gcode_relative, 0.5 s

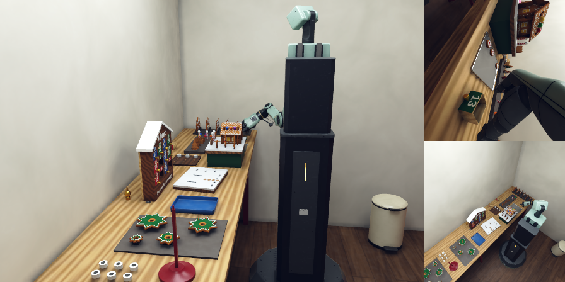R 653 389 923, 38 64 -67, -86 51 0, 73, tips 20 -8 149, 19 114 151, 8 52 90, -13 48 80. Base. Camera -1964 172 1611, 95 16 -28, 16 -99 -2

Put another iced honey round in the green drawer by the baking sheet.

G91 G1 X-72.5 Y49.7 Z-3.3 A-14.4 B8.4 C-6.7 S49.1
M100 (thumb) 0.2 17.3 -1.9
M100 (index) 0.2 -10.4 0.0
